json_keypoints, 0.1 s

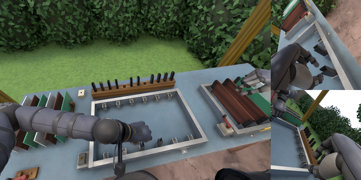R 386 -501 274, 18 47 -87, 32 80 50, 10, tips 15 29 125, 15 64 126, 6 44 74, -10 40 66, -21 39 60. L 282 -58 130, 8 -4 -100, -11 99 -4, 9, tips 15 -30 124, 16 -64 126, 6 -45 63, -10 -43 56, -22 -42 51. Base. Camera 127 -11 660, 64 -9 -76, -13 -99 0
{"right": {"points": [363.8, -557.1, 378.2, 381.2, -513.1, 266.8, 390.7, -489.2, 281.8], "thumb": [15.3, 29.2, 124.6], "index": [15.4, 64.1, 125.5], "middle": [6.4, 43.8, 74.3], "ring": [-9.9, 40.0, 65.9], "little": [-21.5, 38.7, 59.8]}, "left": {"points": [272.1, -54.0, 250.0, 280.6, -43.6, 129.8, 283.7, -72.8, 131.1], "thumb": [15.0, -30.1, 123.9], "index": [15.8, -64.0, 125.9], "middle": [6.4, -44.9, 62.6], "ring": [-9.9, -43.0, 55.8], "little": [-21.5, -41.5, 50.7]}, "base": [0.0, 0.0, 0.000]}

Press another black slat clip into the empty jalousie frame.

{"right": {"points": [364.0, -556.8, 378.1, 381.3, -513.0, 266.7, 390.8, -488.8, 281.8], "thumb": [15.2, 28.5, 124.7], "index": [14.9, 64.6, 125.7], "middle": [6.4, 43.7, 74.3], "ring": [-10.0, 39.9, 66.0], "little": [-20.8, 38.7, 59.0]}, "left": {"points": [304.3, -39.4, 272.0, 310.7, -28.2, 151.7, 313.9, -58.5, 152.9], "thumb": [15.1, -29.2, 123.9], "index": [15.8, -64.6, 125.9], "middle": [6.5, -43.9, 66.6], "ring": [-9.9, -42.0, 59.8], "little": [-21.5, -40.5, 53.7]}}
